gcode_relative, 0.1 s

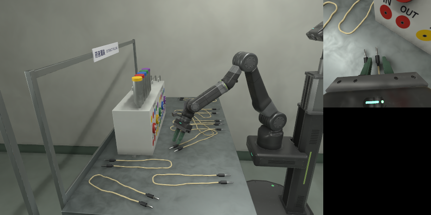R 636 208 41, 37 33 -87, 66 -75 0, 30. Base. Camera 523 1344 686, 15 -92 -36, -99 -15 -5

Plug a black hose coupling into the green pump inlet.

G91 G1 X0.2 Y-0.2 Z-5.6 A0.3 B-0.6 C0.1 S29.9
